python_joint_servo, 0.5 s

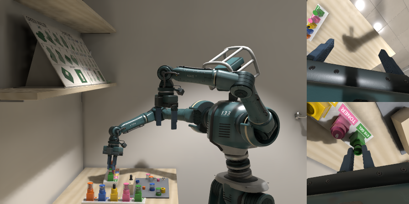R joints 91 74 -110 77 -79 62 146, 472 -511 961, 16 10 -98, -55 84 0, 20. L joints 132 23 -113 75 128 -96 46, 489 130 1289, 0 0 -100, 0 100 0, 110. Torso joints 487. Base. Camera 1217 1366 1485, -48 -88 -7, -88 48 0
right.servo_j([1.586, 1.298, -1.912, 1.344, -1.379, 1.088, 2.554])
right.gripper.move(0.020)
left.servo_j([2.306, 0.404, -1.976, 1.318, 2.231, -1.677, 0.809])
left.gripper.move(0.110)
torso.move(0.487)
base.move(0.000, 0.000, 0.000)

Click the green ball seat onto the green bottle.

right.servo_j([1.598, 1.229, -1.930, 1.297, -1.430, 1.185, 2.602])
right.gripper.move(0.000)
left.servo_j([2.306, 0.402, -1.976, 1.317, 2.232, -1.677, 0.810])
